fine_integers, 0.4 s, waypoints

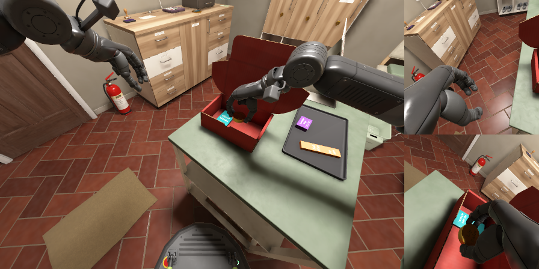R 512 -125 115, -1 -1 -100, 64 77 -2, 39, tips 15 18 124, 24 71 125, 6 73 125, -10 43 56, -22 42 51. L 548 193 219, 1 -26 -96, -100 -1 -1, 31, tips 15 -23 125, 24 -70 125, 6 -70 126, -10 -41 66, -21 -39 59. Base. Head 0 41. Camera 167 1 444, 62 0 -78, 1 -100 0
51182,-12535,11516,-10726,-29422,241,3881,1542,1825,12432,2405,7141,12516,569,7270,12513,-996,4305,5571,-2189,4181,5098,54823,19340,21874,20895,-20756,2848,3137,1525,-2320,12480,2412,-6959,12531,588,-6954,12564,-952,-4064,6615,-2121,-3938,5931,0,0,0,52,7158

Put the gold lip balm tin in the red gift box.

55864,-7194,8721,-10438,-29581,104,2421,1553,3409,12130,2273,6603,12414,649,6556,12346,-1007,4331,5546,-2133,4143,5096,54841,19453,21856,20870,-20819,2832,3278,1461,-2268,12472,2417,-6976,12535,589,-6971,12570,-953,-4064,6626,-2167,-3939,5896,8,1,4,32,7169
